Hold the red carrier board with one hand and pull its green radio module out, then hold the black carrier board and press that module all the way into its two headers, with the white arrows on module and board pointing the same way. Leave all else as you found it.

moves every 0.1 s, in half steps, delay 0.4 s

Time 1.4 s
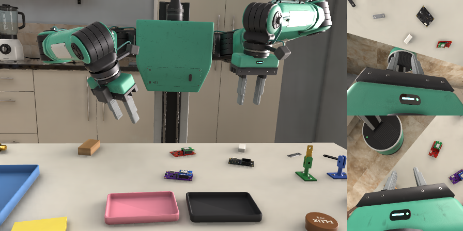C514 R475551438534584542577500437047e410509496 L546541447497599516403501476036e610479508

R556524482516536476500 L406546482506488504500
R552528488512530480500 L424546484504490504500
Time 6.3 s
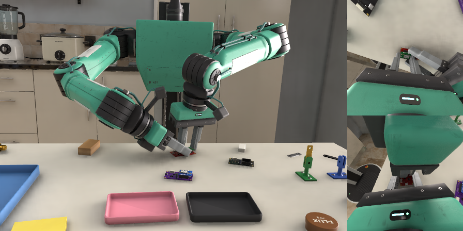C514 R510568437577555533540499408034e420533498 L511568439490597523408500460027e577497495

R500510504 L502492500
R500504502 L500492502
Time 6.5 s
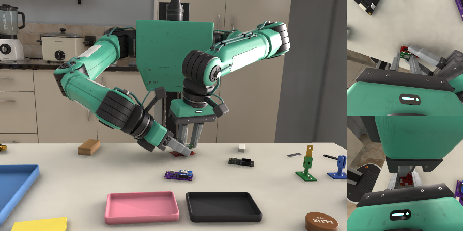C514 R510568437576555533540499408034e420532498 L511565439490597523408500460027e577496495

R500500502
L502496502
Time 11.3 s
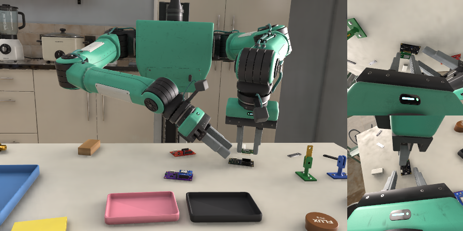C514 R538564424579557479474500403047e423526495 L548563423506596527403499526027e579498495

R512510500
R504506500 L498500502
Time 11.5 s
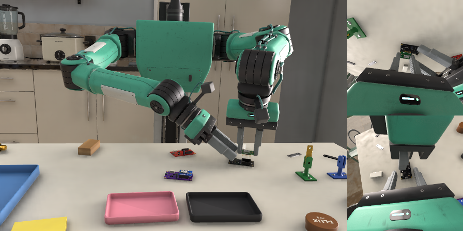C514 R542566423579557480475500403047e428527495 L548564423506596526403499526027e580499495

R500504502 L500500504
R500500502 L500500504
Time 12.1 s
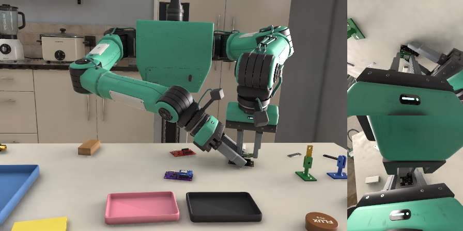C514 R546568422579557480475500403047e432529495 L548566423506596526403500526027e580499495

R500500504500500500464
hold
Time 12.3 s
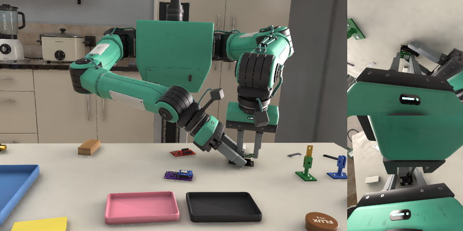C514 R546568422579557479475500403047e432529495 L548566423506596526403500526027e580499495

hold
R500504502
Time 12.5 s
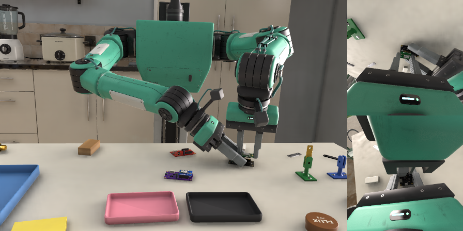C514 R546568422579557479475500403034e432529495 L548566423506596526403500526027e580499495

R500506502
hold
hold
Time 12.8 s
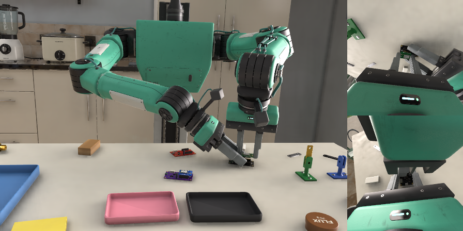C514 R546568422579557479475500403034e432529495 L548566423506596526403500526027e580499495

hold
hold
L500500502500498502500
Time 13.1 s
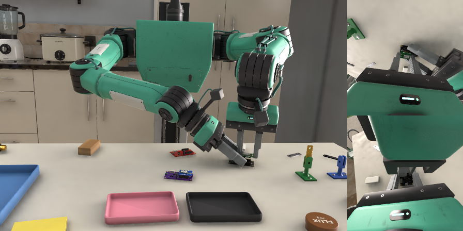C514 R546568422580557479475500403034e432529495 L548566423506596526403500526027e580499495

L502502502
L502506502
L500506502
L500506502
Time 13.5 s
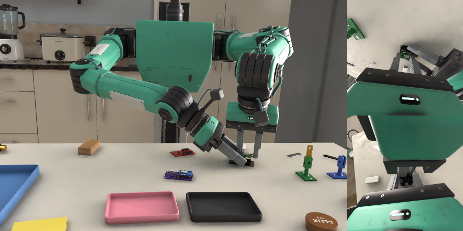C514 R546568422580557479475500403034e432529495 L548566423506596526403499526027e580500495

L500506502
hold
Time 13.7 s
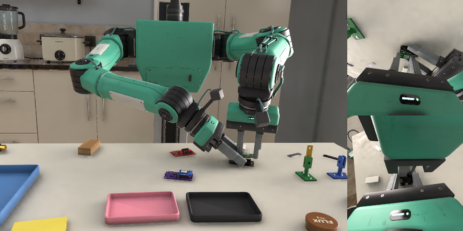C514 R546568422580557479475500403034e432529495 L548566423505596526403499525027e580500495

hold
hold
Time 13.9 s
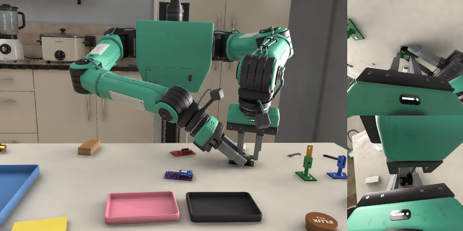C514 R546568422580557479475500403034e432529495 L548567423505597526403499525027e580500495

L500506502
L500510502
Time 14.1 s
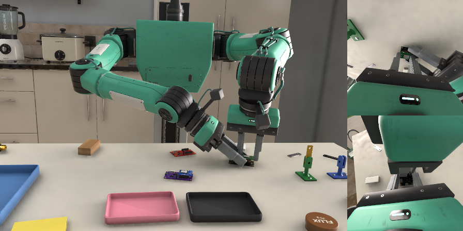C514 R546568422580557479475500403034e433529495 L548568423505596526403499525027e580501495

L500514502
L500518502
L500520502
L500522502
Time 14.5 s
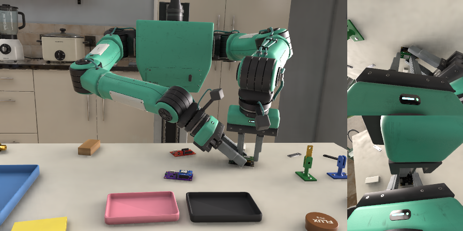C514 R546568422580557479475500403034e433529495 L548568423505596526403499525027e579501495

L500522502
L500524502
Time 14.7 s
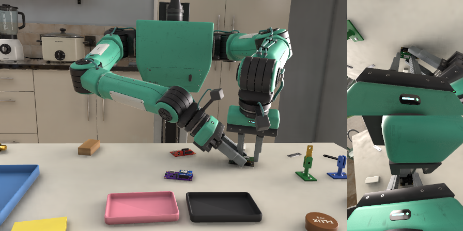C514 R546568422580557479475500403034e433529495 L548568423505596526403499525027e579502495

hold
hold
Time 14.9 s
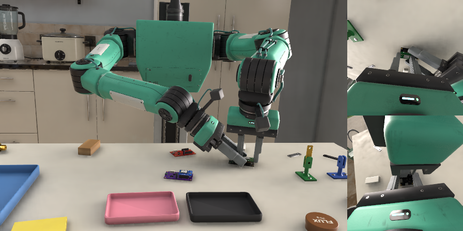C514 R546568422580557479475500403034e433529495 L548569423505596526403499525027e579502495

L500518504
L500512504
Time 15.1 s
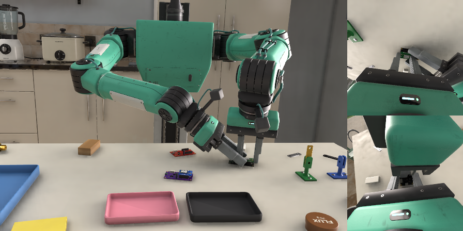C514 R546568422580557479475500403034e433529495 L548569423506597526403499525027e579502495

L500506504
L500500502
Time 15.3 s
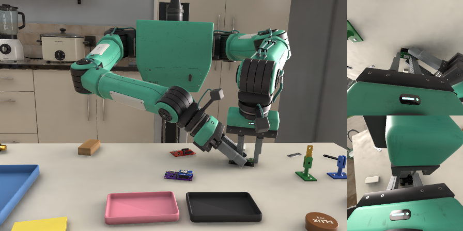C514 R546568422580557479475500403034e433529495 L548569423506596526403499525027e578502495

L498498502
L498496502
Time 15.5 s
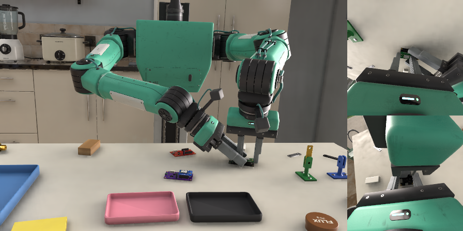C514 R546568422580557479475500403034e433529495 L548569423506596526403499525027e579502495

hold
hold
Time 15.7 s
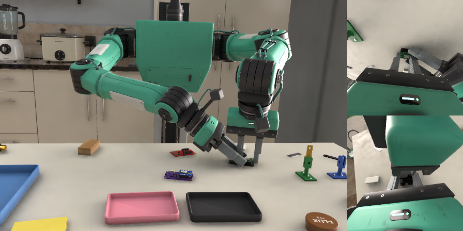C514 R546568422580557479475500403034e433529495 L548569423506596526403499525027e579502495

R500506502500500502513 L498496504498500500510
R500504502 L498498504498500500509
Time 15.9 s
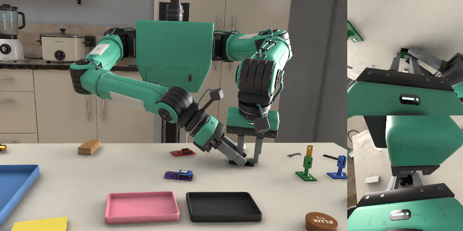C514 R546568422580557479475500403034e432529495 L548569423506596526403499525027e579502495

R500502502
R498500500
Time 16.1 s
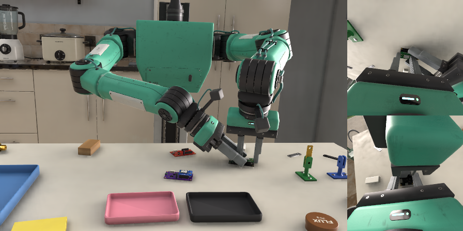C514 R546568422580557479475500403034e432529495 L548569423506596526403499525027e580502495

R498496500 L502496502
R496492502 L502492502
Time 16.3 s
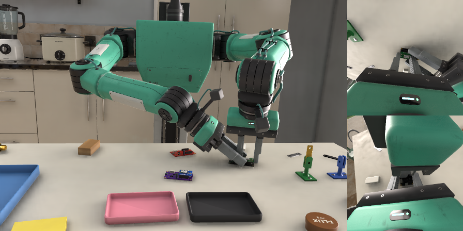C514 R546568422580557480475500403045e432529495 L548569423506597525403500525036e580501495

R488480504500500502500 L502480502e488492498
R478466508500500504500 L504466502e488482498
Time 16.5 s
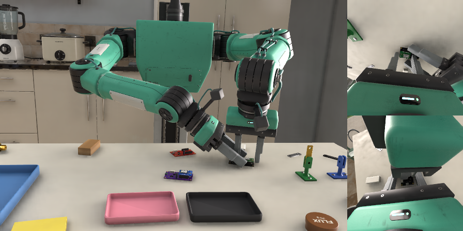C514 R546568422580557480475500403046e432529495 L548569423506597525403499525036e580501495

R464450510502500512500 L516444500
R454438514506500518500 L528432496
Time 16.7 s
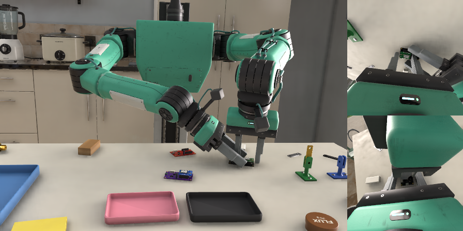C514 R546568422579557479475500403047e432528495 L548568423506597525403499525036e581501495

R448434516506500522500 L536426494
R450440516506500522500 L534430496
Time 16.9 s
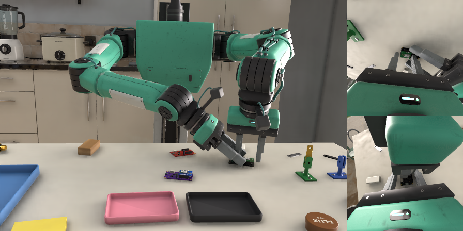C514 R544566422579558480475500403047e429526495 L549566423506597525403499525036e581498495

R466458510504500516500 L524452498
R482478506502500510500 L512476500
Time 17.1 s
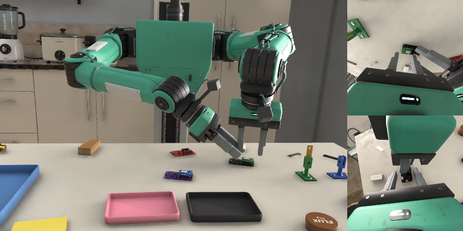C514 R540560423576562480475500403047e426519494 L551560422506597525403499525036e582495496

R492492504
R498496502
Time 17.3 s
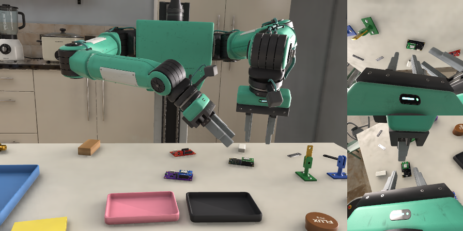C514 R534553425570569481475500403047e422511494 L555552421506597525403499525036e583492496

L500498504
hold
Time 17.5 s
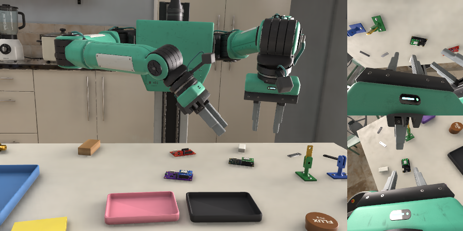C514 R531550426567572482475500403047e421508494 L557548421506597525403499525036e583491496

hold
hold
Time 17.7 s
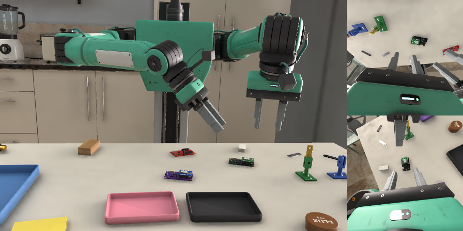C514 R531549426566573482475500403047e421508494 L557547421506597525403499525036e583491496

hold
hold
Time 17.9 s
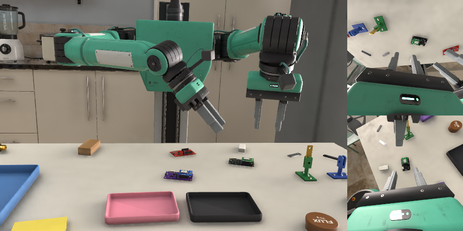C514 R531549426566573483475500403047e421508494 L557547421506597525403499525036e583491496

hold
hold
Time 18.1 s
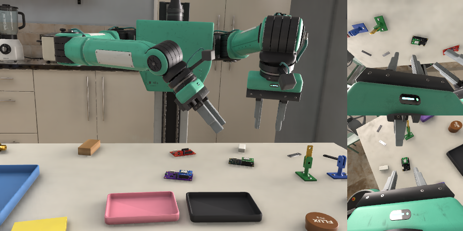C514 R531549426566573483475500403047e421508494 L557547421506597525403499525036e583491496

hold
hold
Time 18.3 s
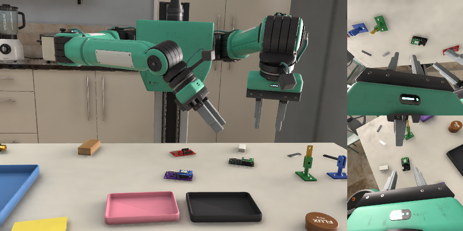C514 R531549426566573483475500403047e421508494 L557547421506597525403499525036e583491496

hold
hold
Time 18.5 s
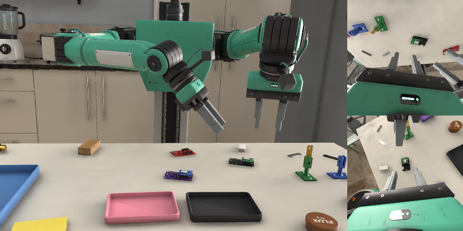C514 R531549426566573483475500403047e421508494 L557547421506597525403499525036e583491496

done
